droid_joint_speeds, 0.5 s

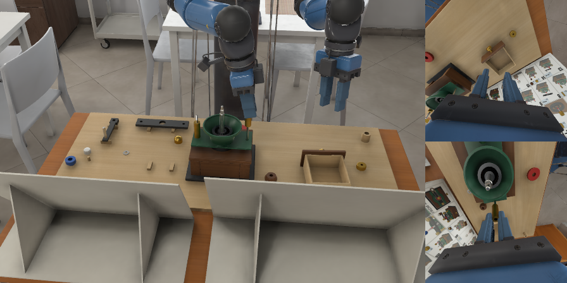R joints -27 25 80 11 -100 -60, 527 63 192, 0 21 -98, -100 1 0, 14. L joints 6 7 109 0 -105 -51, 506 258 210, 20 2 -98, 70 70 16, 33. Torso joints 831. Base. Camera 1393 53 787, -78 -7 -63, -9 100 0

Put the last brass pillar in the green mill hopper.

[0.00, -0.02, -0.24, 0.00, 0.25, -0.05, 0.70, 0.00, 0.00, 0.00, 0.00, 0.00, 0.00, 0.65, 0.000, 0.000, 0.000, 0.000]
